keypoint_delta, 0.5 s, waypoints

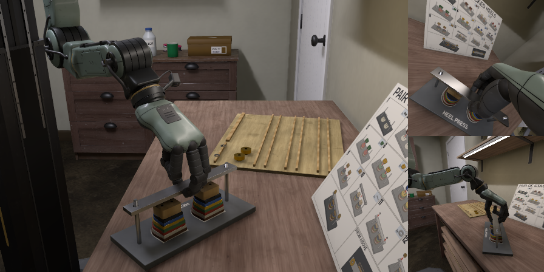R -45 354 689, 1 100 1, 68 0 -74, 22, tips 19 35 148, 31 77 150, 7 77 150, -14 51 67. Base. Camera 452, -1 35 94, 100 2 0

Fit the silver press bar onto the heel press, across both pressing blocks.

R499508501511500488491500510t501522493i498489497m500488495r500499500 B500500500
